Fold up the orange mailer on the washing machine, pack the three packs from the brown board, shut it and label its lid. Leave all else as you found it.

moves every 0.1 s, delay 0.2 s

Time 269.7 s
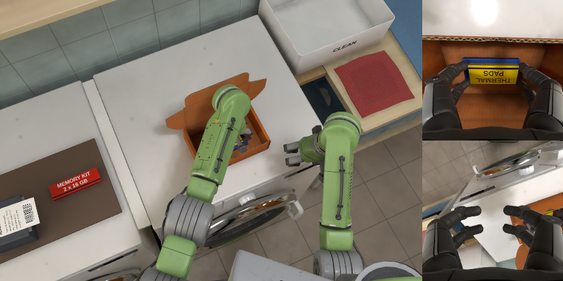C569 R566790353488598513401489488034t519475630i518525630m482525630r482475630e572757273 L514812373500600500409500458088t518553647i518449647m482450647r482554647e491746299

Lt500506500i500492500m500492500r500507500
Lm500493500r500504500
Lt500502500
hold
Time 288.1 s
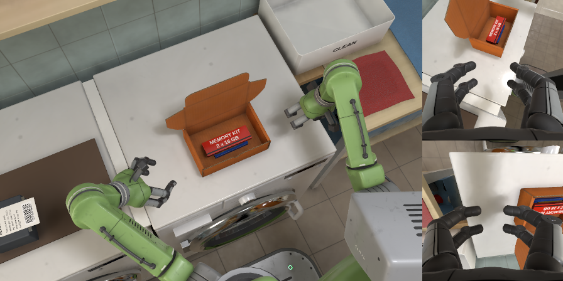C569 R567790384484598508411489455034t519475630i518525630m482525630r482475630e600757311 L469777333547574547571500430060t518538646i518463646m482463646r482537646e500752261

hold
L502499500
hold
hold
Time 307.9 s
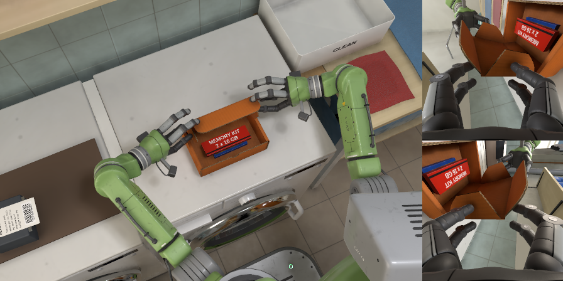C569 R532777390404526492475404486064t518461640i518540640m482540640r482461640e603771318 L486776368569526568473596491063t518539647i518460647m482460647r482539646e496774272

R506512485517500508500 L507512486517501507500
R506513486517500508500i500498500 L507513486517501507500i500501500
R505513488516499508500 L506513488517500507500
R505513489515499508500 L505513489516500506500i500502500
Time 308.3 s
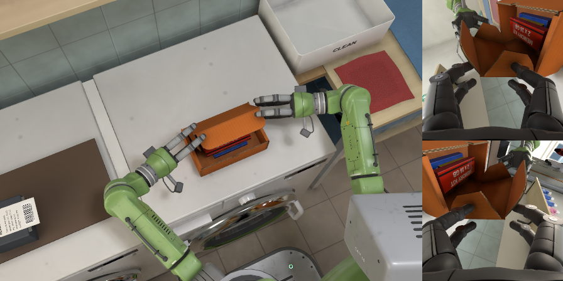C569 R534781384401516498486408462064t519461641i518540640m482540640r482461640e605776308 L489780362567516573463592514064t519540647i518460647m482460647r482539646e503779264

R504513490514500507500 L505513490515500506500
R504513492513500506500t499500499 L504513492513500506500t500500499
R503510494511500505500 L503510493510500505500
R502507496508500504500i500498500 L502507495507500503500
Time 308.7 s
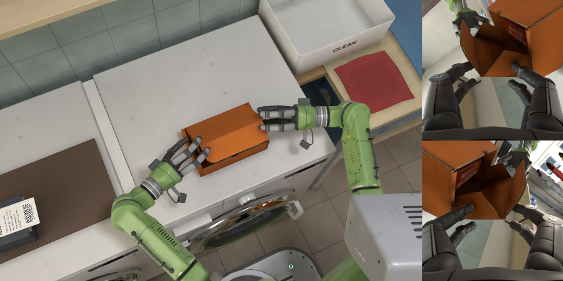C569 R536786379400506500495418443063t519461641i518540640m482540640r482461640e606779302 L491786358566505575454582534064t519540647i518460647m482460647r482539646e507782259

R501503497 L502504497504500501500t499499500i500503500
Ri500497500 L501501499
hold
hold
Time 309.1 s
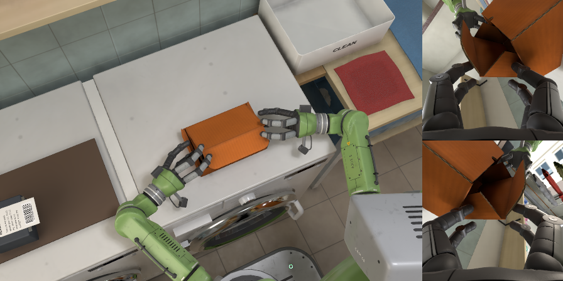C569 R537789377400500500500425434064t518460640i518540641m482540640r482461640e606781301 L492789356565501576450575543065t519540646i518460647m482460647r482539646e509784258

R504498501t500505496i500499500m500495493r500505493
R509496503t500506494 Li500503500
R514490506m500495493r500505493
R516483507t500502496i500501500m500497496r500503496 Lt500498501
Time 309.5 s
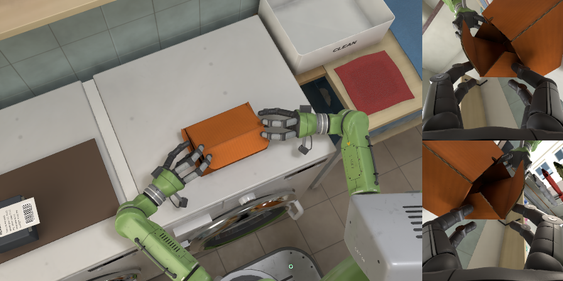C569 R538789377400501500500425434063t518461640i518539641m482539639r482462639e606781301 L492789356565500576450575543064t518540646i518460647m482460647r482539646e509784258

R514472505 Lt501498501i500504499
R509465503502499499500t500501498
R503469499507496495500t500502500i500498500m500499500
R498477496512492491500t500502503i500491498m500494498r500506498
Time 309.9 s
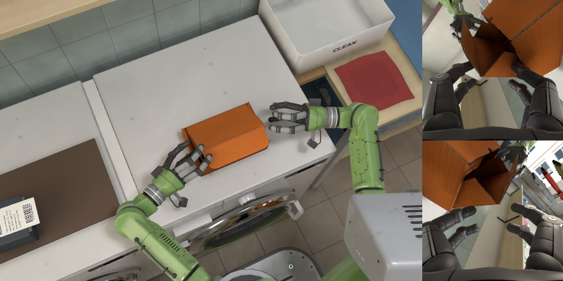C569 R544782380400500500500425434057t518466633i518539641m482533632r482468632e607780303 L492789356565500576450575543064t518540647i518460647m482460647r482539646e509784258

R493489494518488486500t500499502i500498497m500500499r500500499
R490498492523486482500t500500498i500497494r500499500 Li500504500
R489503491525485480500i500499493
R489503489526485480500i500498495 Lt500499499
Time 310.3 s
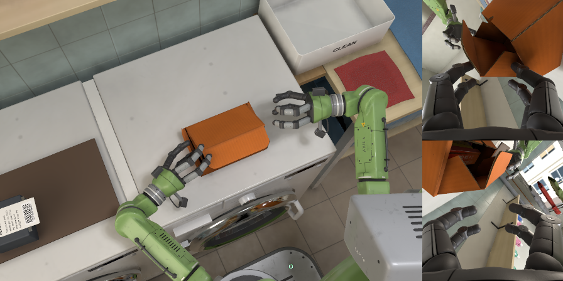C569 R543773379401514491498437422051t518467635i518534639m482529631r482471631e606777308 L492789356565500576450575543063t519540647i518460646m482460647r482539646e509784258

R489503489526484480500t500502500i500497501m500495499r500505498
R489503489526484479500t501500500i500499498m500501501r500499500
R488504489525485479500r500499500
R488503489525485480500t500499499m500503501
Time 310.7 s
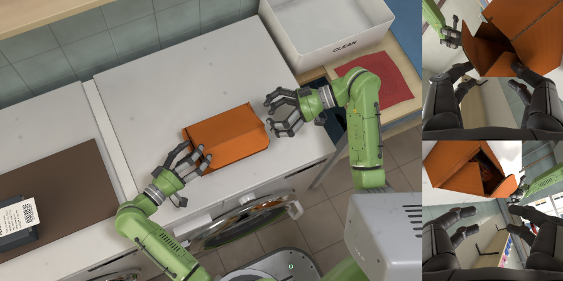C569 R539775375413546482504470405049t518468632i518533633m482531631r482469631e604773314 L492789356565500576450575543063t519540647i518460647m482460647r482539646e509784258

R488503488525485480500
R488504488525485480500
R485505487522486480500
R480505487518488480500e481489495 Lt499498500e499501501
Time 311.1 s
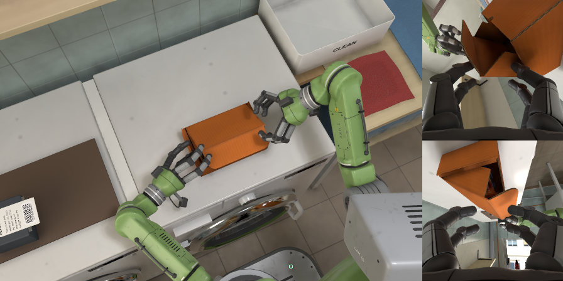C569 R534778371434574487521502402048t518468631i518532631m482532631r482468631e598771316 L492789356565500576450575543063t519540646i518460647m482460647r482539646e509784258

R473506486512493480500e478482496 Le499502501
R467507485506498480500e473477500 Le499502501
R464507485502501481500
R466508486500502482500
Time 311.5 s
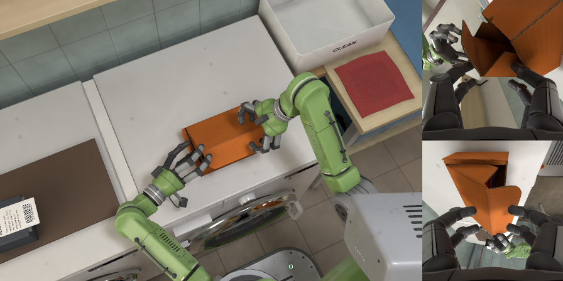C569 R527781366460591500541518410049t518467631i518532631m482532631r482468631e590766314 L492789356565500576450575543063t518539646i518460647m482460647r482539646e509784258

R475511490500502483500
R484512494501502485500 Lt501499501
R492511496501501489500
R496507498501501493500 Lt501500500i500505499
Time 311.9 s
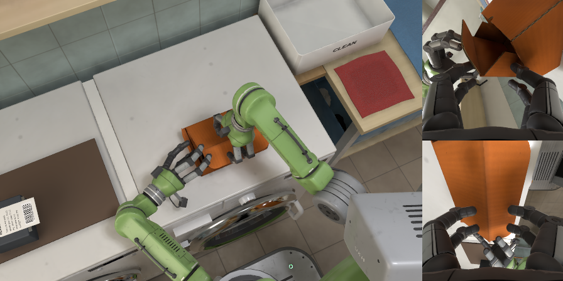C569 R514785361486599502543508410049t518467631i518532631m482532631r482468631e577757316 L492789356565500576450575543062t518539646i518460647m482460647r482539646e509784258

R500504499
hold
R502500499500500500500 Li500502500
hold
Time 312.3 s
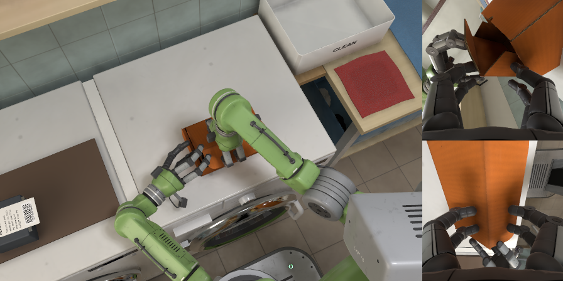C569 R511789360498600504542504409049t518467631i518532631m482533631r482468631e571755317 L492789356565500576450575543061t519539647i518462646m482460647r482539646e509784257

Li500501500
L501499500t500497500m500503500r500497500
L497498498t500492500i500500501m500508500r500492500
Rr500500501 L491497495t500488500m500512500r500488500
Rt501501501 L484496493499501500500t500488500m500512500r500488500
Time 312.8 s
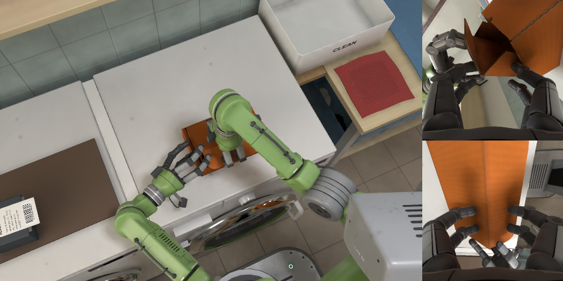C569 R511789360498600504542504409049t518467631i518532631m482533631r482467631e571755317 L492789356565500576450575543061t519539647i518462646m482461647r482539646e509784258

R501500500 L478496495497501501500t500499500i500503500m500502500r500499500
L474498504491503502500t500494499i500514498m500509498r500491499
L473503514484505503500t500498500i500502500m500503500r500498500
L474507524478507505500t500495500i500505500m500505500r500495500
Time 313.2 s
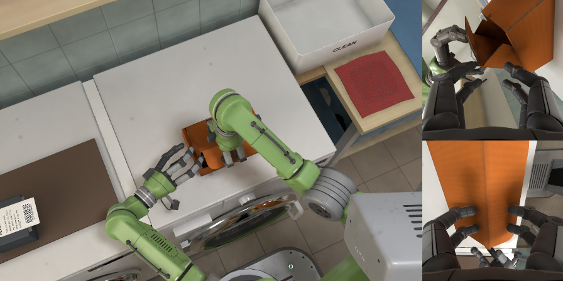C569 R511789360498600504542504409049t519468631i518532631m482533631r482467632e571755317 L485788354566502575450576542049t519528647i518463647m482472647r482528646e505783260

Rt499500499r500500499 L475510529475508505500t500497500i500504500
L474510532473508506500t500498500i500505500
L475510533473508506500i500505500
Rm500499500 L482510534475506508500i500505500
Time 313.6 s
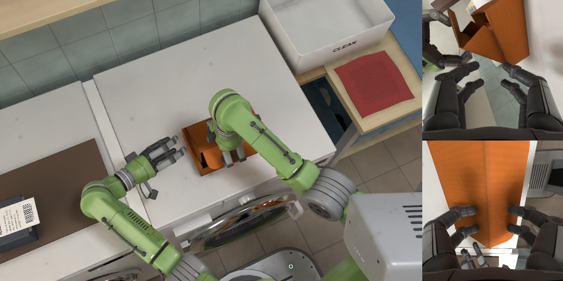C569 R511789360498600504542504409048t519468631i518533631m482533631r482467632e571755317 L474792362572525565450583524038t519524646i518470647m482476647r482524646e489776273

L492511534478504509500t500496499i500506498m500507498r500494498
L507512535483501511500t500499500i500502500m500501500r500499500
L520512535487498512500t500500501i500501500m500499500
L532511531491497510500t500502501m500497501
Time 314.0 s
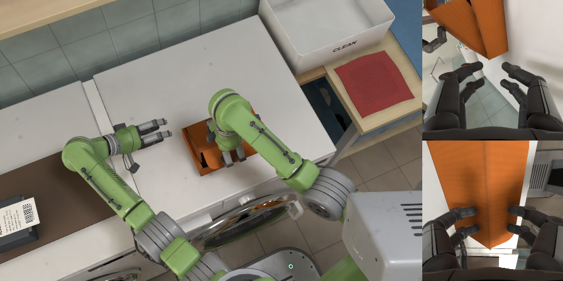C569 R511789360499600504542504409049t518468631i518532631m482533631r482467631e572755317 L466797375574551544444583500031t519523646i518476646m482478646r482523646e474759294

L538508526493498507500
L541506520494499504500
L542504517495499501500
L542504515495499500500
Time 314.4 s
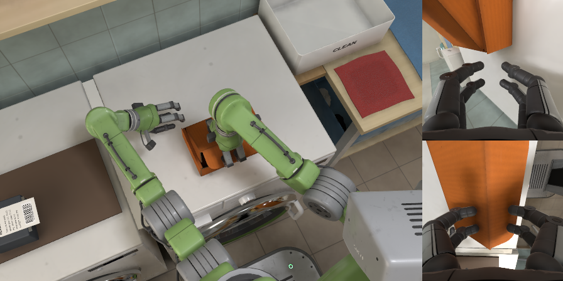C569 R511789360498600504542504409049t518468631i518532631m482532631r482467631e572755317 L476803388567566535434574486030t519523647i518477646m482477647r482522646e480755303

L540503514495500499500
L533502509495500499500
Rm500499499 L525501503495500499500
L515501498496500499500
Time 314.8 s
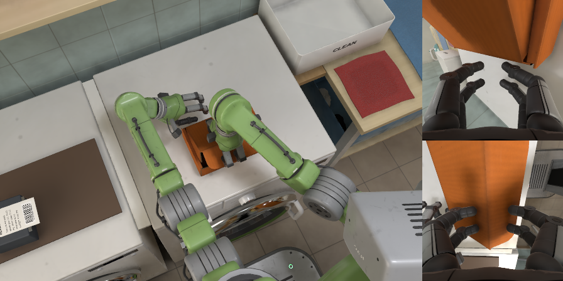C569 R511789360498600504542504409049t518468631i518532631m482532631r482467631e571755317 L493805395566569530434572480030t519523647i518477646m482477647r482522646e487755308

L508500496497500499500
Rm500501500
hold
Rt500500501m500501501
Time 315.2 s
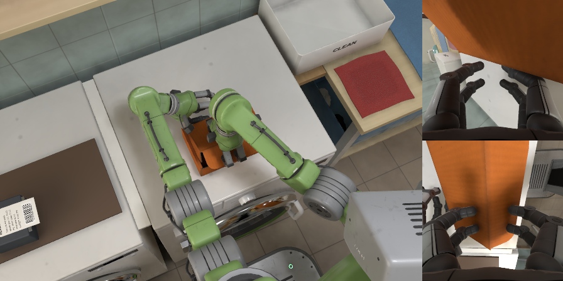C569 R511789360498600504542504409049t518468631i518532631m482531630r482467631e571755317 L500805396567570526435572476030t519523647i518477646m482477647r482522646e490755309

hold
hold
L502500499
L503500499
R501501500503500501500t501500500 L504500499
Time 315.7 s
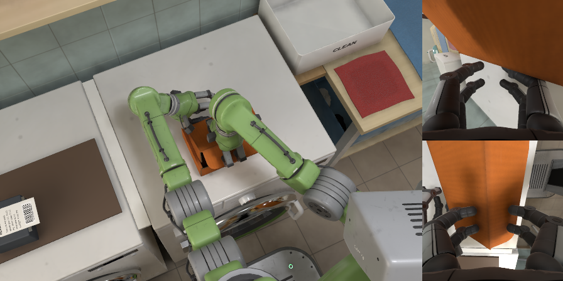C569 R511789360498600504542504409049t518468631i518532631m482533631r482467631e571755317 L500806396567569526435572475030t519523647i518477646m482477647r482522646e490755309

R500503501506500503500 L504499499500501500500
R499506503509501504500e507516493
R499508506511501505500e507520492 Le499497502
R498510508509501504500
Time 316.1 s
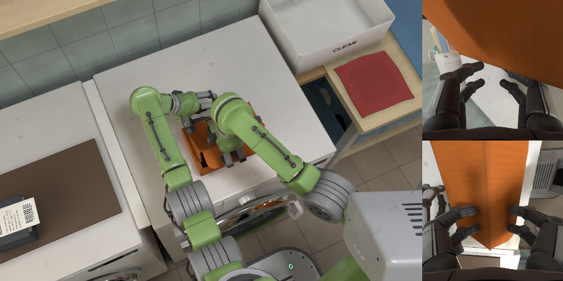C569 R511789360496599509542510410049t519468631i518533631m482533631r482467631e572757316 L501806396567569525435572476030t519523647i518477646m482477647r482522646e491755309

R498510509506500503500t499500500m500499500
R497508508
R498506507
R499503504500500500500i500499501m500498500
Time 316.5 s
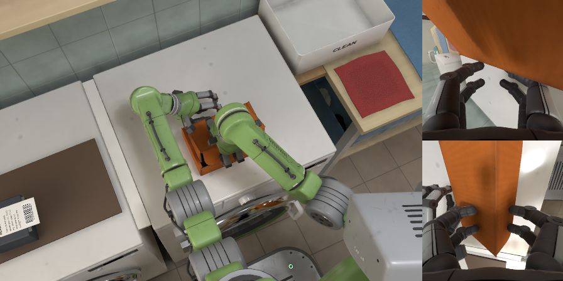C569 R510793364491598520540522411050t519468631i518533631m482533631r482467631e574764313 L501806396567569525435572476030t519523647i518477646m482477647r482522646e491755310

Ri500498501 Li500500501
hold
hold
R501503500502501501500i500497500 Lt500500499
R501506499505501502500m500497499
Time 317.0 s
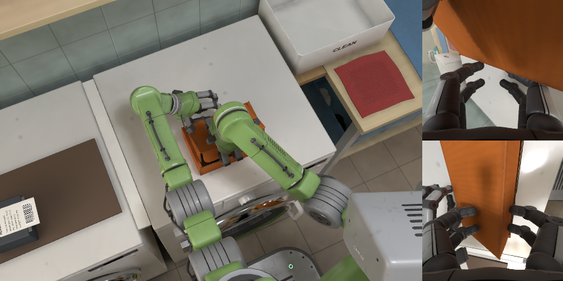C569 R509794365491598520541521411050t518468631i518534632m482534631r482467631e574765314 L501806396567569525435572476030t519523647i518477647m482477647r482522646e491755310

R502510496507501503500
R503510494507500503500i500497500
R504508492501500501500m500497500
R505506491494500498500t501501500 Li500500499
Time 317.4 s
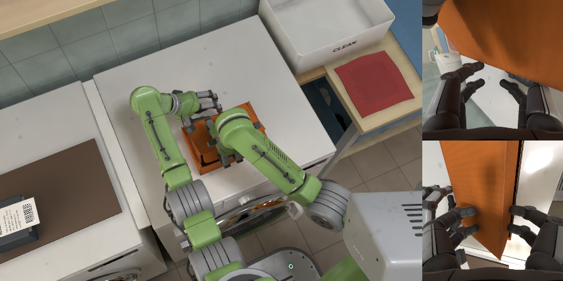C569 R509796365489596525539527412050t518467631i518533632m482533631r482467631e576768312 L501806396567569525435572476030t519523646i518477647m482477647r482522646e491755310

R505506491488500495500t501502500
R504508491485500493500t501503500i500498499r500502500 Lt500500501
R503510493485500494500t500503500i500499499m500501500r500502501
R503512495488500495500i500501500
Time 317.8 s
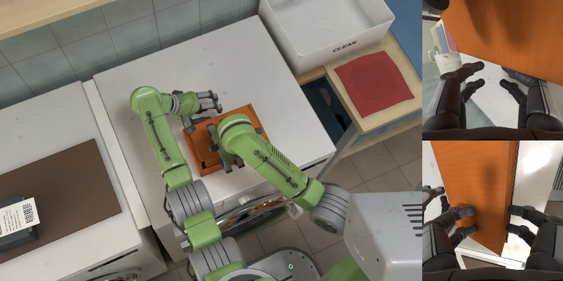C569 R511799361491597520540522411050t519466631i518532632m482531631r482466631e577768311 L502806396567569525435572476030t519523646i518477646m482477647r482522646e491755310

R503511497491500496500
R503510497494500497500m500501500
R502508498t500499500i500501500
R501506498498500499500r500502500
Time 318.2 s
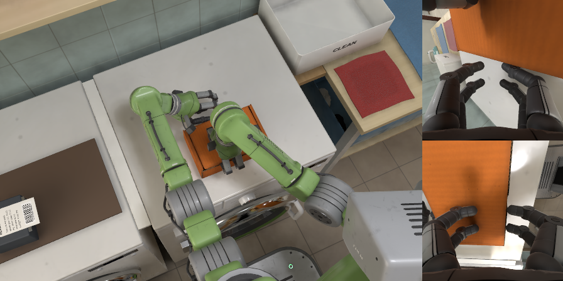C569 R511803359498600504541504409047t519469631i518531631m482532631r482467631e574763315 L501806396567569525435572476030t519523647i518477646m482477647r482522646e491755310

Rr500502501
hold
Rr500502502
Rt499498501
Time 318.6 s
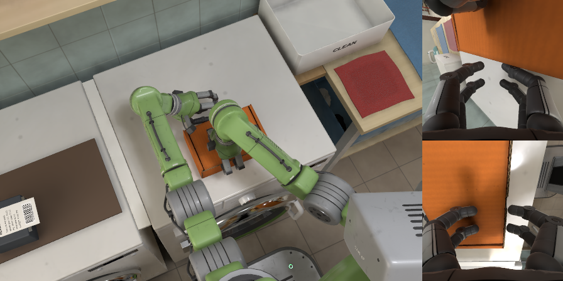C569 R512804359499600501540501409048t519469630i518532631m482532631r482467630e573763316 L502806396567569525435572476030t519523647i518477646m482477647r482522646e491755310

hold
R502504498
R502503498t500501500i500498499m500498499r500504501 L500499499t500502500i500497501m500497500r500503501
R502500497500500499500t500504500i500495499m500495499r500506500 L496498500t500507500i500493501m500493500r500508501
R503496496500500500500 L490496500501501499500i500493500r500507500
R503488496501500501500i500495500m500495500 L478493496503501499500
R504481496502500501500t500503499i500498499m500498499 L467492490505501499500
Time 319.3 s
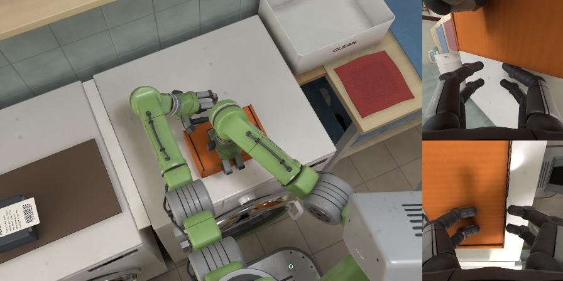C569 R512804359500600501540501408046t518469631i518531631m482531631r482470631e573763315 L501806396567569525435572476034t519525647i518475647m482475647r482525647e490755310

R507480499502500502500t500506499i500493498m500494498r500507498 L457490483507501498500i500499500r500501500
R510483504500500504500t500501500i500498500m500499500r500502500e510491500 L452490479508500497500
R515486513498500507500t500502499i500494498m500494499r500506498e514491503 L452490482507496497500e476499487
R519489520497500509500t500498501i500502501m500502502r500497501 L456490489505491498500e480503487
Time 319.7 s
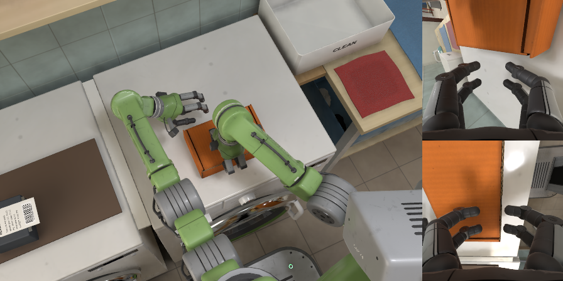C569 R513798358497600503540504409036t518474630i518526630m482526630r482474630e575761314 L488803393569566528436575482044t519530647i518470646m482470647r482529646e483753308

R522492523496500510500m500502501 L463490500501483498500e489507487
R521490524495499510500 L469487511497475498500e497508487
R522491524495499510500 L473488517495469498500e504512488
R522491524495500510500 L474489519495467499500
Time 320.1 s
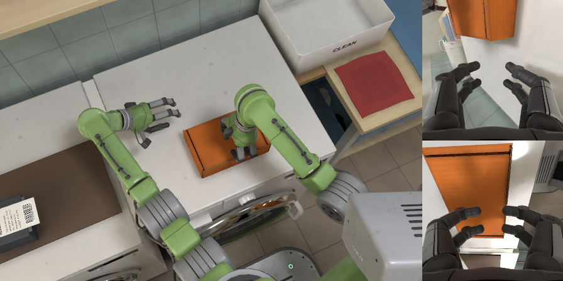C569 R520793365486599499540505408034t518474630i518524630m482524630r482476630e582759316 L469798389567561542442578479044t519530647i518470647m482470647r482529647e475753302

R522492523496500510500 L474489519495466499500
R520492521496500509500 L473490517495465498500
R516494517497500507500 L468492511497465498500
R511495512498500505500 L463495503498465499500
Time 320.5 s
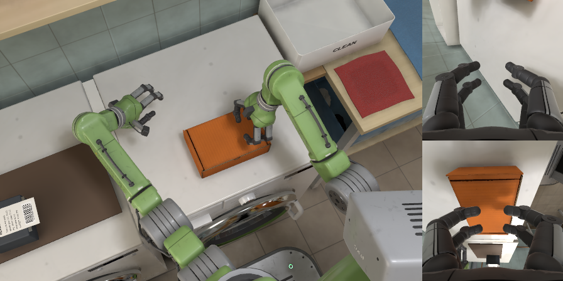C569 R528790375472596492540504408036t518474631i518525630m482526630r482474630e587758321 L456794397544564563460577450044t519530647i518470647m482470647r482529647e478758298

R506497505 L460498497499465500500
L458499494500465501500
R501500499500500500500 L457499492501465501500
L458499490501465501500
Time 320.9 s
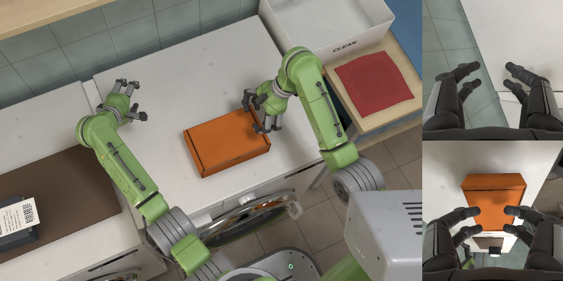C569 R532788381464593488540504408036t518474631i518525630m482526630r482474630e589757324 L440792400511566574491575435044t519530647i518470647m482470647r482529647e482762294

L460499483501465502500
L463500474501465502500
L465499465502465503500
L467500460503465503500
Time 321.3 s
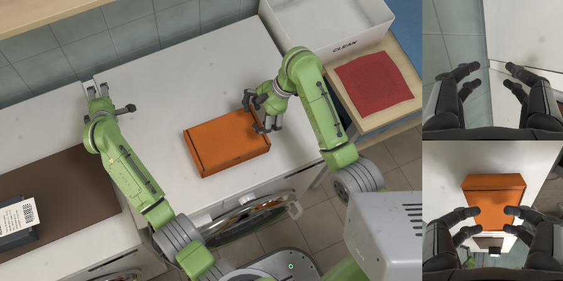C569 R532788381464593488540504408036t518474631i518525630m482526630r482474630e589757324 L421792395474565571523576439044t519530647i518470647m482470647r482529647e485765291

L467500457503465504500
L469500457502465504500
L474499455501466504500
L482498452501467504500
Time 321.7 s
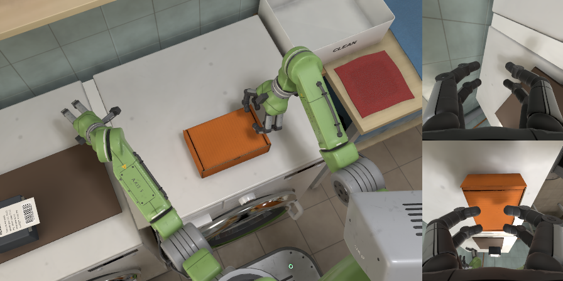C569 R532788381464593488540504408036t518474631i518525630m482526630r482474630e589757324 L405792379441562552546579459044t519530647i518470647m482470647r482529647e489769286

L491497448501469505500
L498495446500470506500
L501495444499471506500
L501495445499471505500
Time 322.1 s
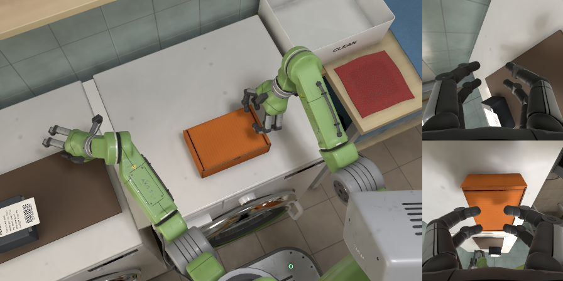C569 R532788381464593488540504408036t518474631i518525630m482526630r482474630e589757324 L396792358421557522555582485044t519530647i518470647m482470647r482529647e492771284

L501495446499471505500
L501495449499472505500
L501497458499478504500
L501498470499484503500
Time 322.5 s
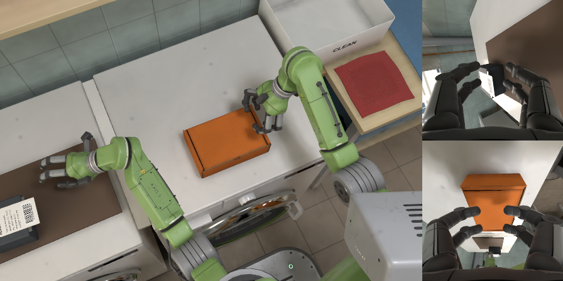C569 R532788381464593488540504408036t518474631i518525630m482526630r482474630e589757324 L396789335415551488551586507044t519530647i518470647m482470647r482529647e494773281

L501498484499491502500
L501498494
hold
hold
